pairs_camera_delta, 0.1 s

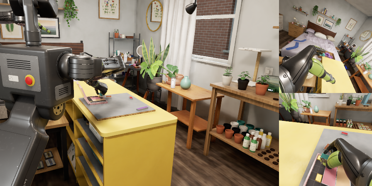R -290 1 1606, -27 62 73, 91 -8 40, 8, tips 16 30 124, 15 62 125, 7 45 63, -10 43 56, -22 42 51. L -597 -395 1365, 53 26 81, 74 33 -59, 96, tips 15 12 123, 21 -106 124, 4 -106 125, -13 -107 122, -28 -104 102. Base. Camera 511, 4 -96 -28

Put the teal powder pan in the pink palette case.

R: position x=+1 y=+0 z=-1 rotation rx=-0.1 ry=+0.2 rz=+0.1 grip=-8 thumb thumb_x=+0 thumb_y=+7 thumb_z=-2 index index_x=+1 index_y=-7 index_z=-2 middle middle_x=+0 middle_y=+0 middle_z=-1 ring ring_x=+0 ring_y=+0 ring_z=+0 little little_x=+0 little_y=+0 little_z=+0 | L: position x=+0 y=+0 z=+0 rotation rx=+0.1 ry=+0.0 rz=+0.0 | base forward=+0 left=+0 turn_left=+0.0
